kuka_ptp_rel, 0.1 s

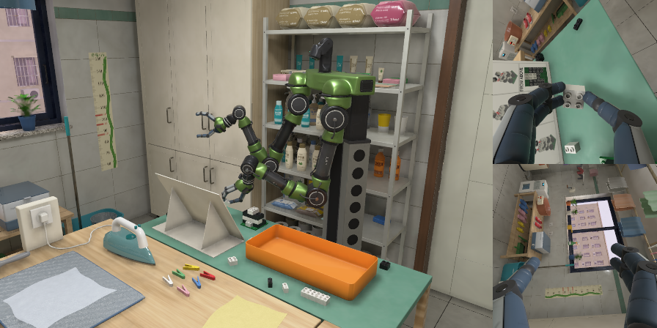R joints 14 17 139 0 -106 0, 608 -355 405, 97 -24 0, 0 0 100, 106, tips 0 -63 146, 12 61 147, -12 61 147. L joints -21 3 116 20 -110 24, 523 3 88, 65 -32 -69, -76 -16 -63, 25, tips 0 20 144, 12 -22 146, -12 -22 147. Torso joints 562. Base. Camera 889 1830 840, -23 -93 -29, -97 25 0

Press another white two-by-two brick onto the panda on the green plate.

R: GRIP(106.3)
L: PTP_REL {A1 -1.40, A2 -2.16, A3 2.78, A4 -8.40, A5 0.32, A6 -9.89}
L: GRIP(9.7)
